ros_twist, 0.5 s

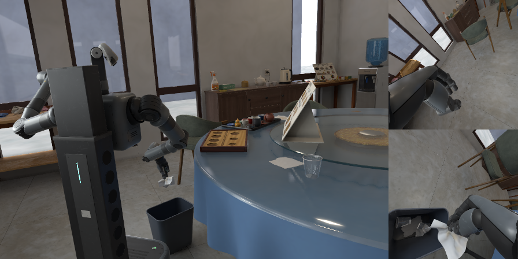R 544 -18 492, -19 -30 -93, 94 22 -26, 0, tips 15 42 123, 24 49 124, 6 50 125, -14 43 56. L 377 554 1000, -1 0 -100, -99 -11 1, 22, tips 17 -28 123, 25 -66 125, 6 -66 124, -13 -40 67. Base. Camera -1019 -832 1212, 91 34 -23, 33 -94 -7

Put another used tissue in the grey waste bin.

right_twist: {linear: {x: -0.060, y: -0.023, z: -0.229}, angular: {x: 0.20, y: 0.06, z: 0.03}}
right_gripper: {position: 0.000}
right_thumb: {thumb_x: 0.000, thumb_y: 0.000, thumb_z: 0.000}
right_index: {index_x: 0.000, index_y: 0.000, index_z: 0.000}
right_middle: {middle_x: 0.000, middle_y: 0.000, middle_z: 0.000}
right_ring: {ring_x: 0.000, ring_y: 0.000, ring_z: 0.000}
left_twist: {linear: {x: 0.000, y: 0.000, z: 0.000}, angular: {x: 0.00, y: 0.00, z: 0.00}}
left_gripper: {position: 0.022}
left_thumb: {thumb_x: 0.000, thumb_y: 0.000, thumb_z: 0.000}
left_index: {index_x: 0.000, index_y: 0.000, index_z: 0.000}
left_middle: {middle_x: 0.000, middle_y: 0.000, middle_z: 0.000}
left_ring: {ring_x: 0.000, ring_y: 0.000, ring_z: 0.000}
cmd_vel: {linear: {x: 0.000, y: 0.000}, angular: {z: 0.000}}
